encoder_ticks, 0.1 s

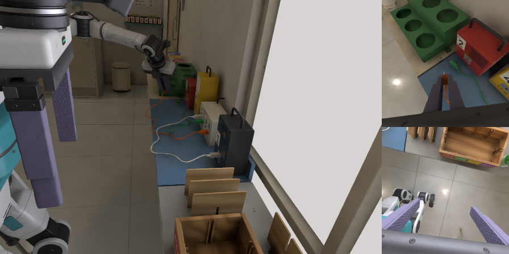R joints 152 76 -114 118 -59 115 -135, 301 -360 278, 0 0 -100, 0 -100 0, 128. L joints 94 52 -101 89 -122 86 97, 589 431 88, 32 48 -82, 83 -55 0, 13. Torso joints 348. Base. Camera 378 -673 488, 26 85 -46, 96 -25 8
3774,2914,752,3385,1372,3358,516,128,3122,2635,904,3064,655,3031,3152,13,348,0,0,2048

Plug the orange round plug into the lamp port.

3774,2914,752,3385,1372,3358,516,128,3126,2681,913,3148,646,2934,2996,0,348,0,0,2048
